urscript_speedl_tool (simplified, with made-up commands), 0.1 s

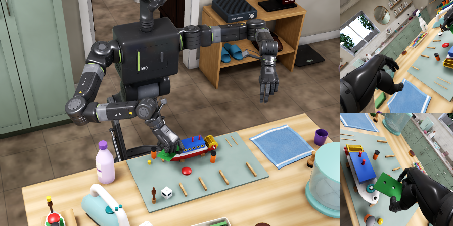R 18 1320 1351, 1 100 2, 85 1 -53, 33, tips 15 14 111, 16 79 111, 7 45 63, -10 43 57, -22 42 51. L 413 1186 1544, -4 94 -34, 8 35 94, 42, tips 15 -18 124, 24 -76 125, 7 -75 126, -10 -40 66, -21 -39 60. Base. Camera 1429, 1 64 77, 100 -1 0

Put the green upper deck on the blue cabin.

right: speedl(in_tool([0.145, 0.014, -0.023, -0.02, 0.08, 0.73]), a=5)
right: rq_move(209)
right: set_thumb([0.000, 0.000, 0.000])
right: set_index([0.000, 0.000, 0.000])
right: set_middle([0.000, 0.000, 0.000])
right: set_ring([0.000, 0.000, 0.000])
right: set_little([0.000, 0.000, 0.000])
left: speedl(in_tool([0.000, 0.000, 0.000, 0.00, 0.00, 0.00]), a=5)
left: rq_move(143)
left: set_thumb([0.000, 0.000, 0.000])
left: set_index([0.000, 0.000, 0.000])
left: set_middle([0.000, 0.000, 0.000])
left: set_ring([0.000, 0.000, 0.000])
left: set_little([0.000, 0.000, 0.000])
set_base([0.000, 0.000, 0.00])
